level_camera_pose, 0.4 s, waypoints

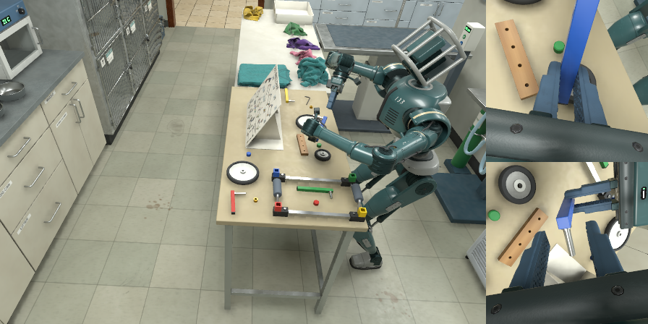R 427 804 1326, -26 82 -51, -38 -58 -72, 39. L 381 911 1252, 37 64 67, 87 1 -50, 15. Base. Camera 1882, 2 66 75, 100 -4 0
R607701582474582449462442428039 L595728563537564567587501450015 B500500500

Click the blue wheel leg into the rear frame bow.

L598726564538557573589500454000
